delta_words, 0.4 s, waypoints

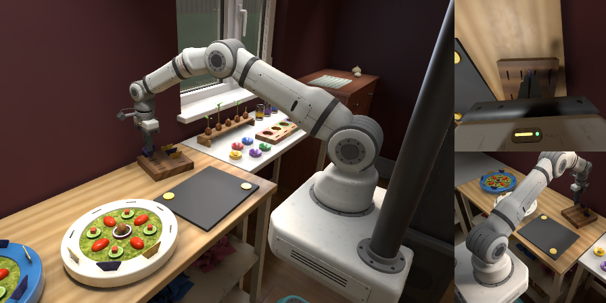R -290 504 1005, 0 100 -1, -66 1 75, 2. Base. Camera 1406, 1 45 89, 100 -3 0

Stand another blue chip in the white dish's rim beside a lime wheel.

R left 41 up 9 near 151 ccw 20 open 4 B500500500
